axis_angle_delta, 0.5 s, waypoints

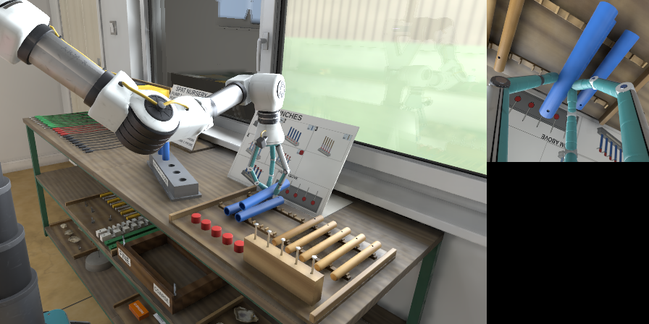R 667 -310 90, 9 -2 -100, -8 100 -3, 16, tips 0 -22 198, 4 10 195, -3 10 195. Base. Camera 27 -999 509, 58 74 -34, 80 -60 4

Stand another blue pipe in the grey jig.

position: -2.8 13.0 4.6; rotation: -0.19 -0.94 -0.28 20.9; gripper: 2.3; thumb: 0.0 3.2 -1.1; index: -2.3 -2.1 -1.4; middle: 2.2 -2.1 -1.3
base: 0.0 0.0 0.0
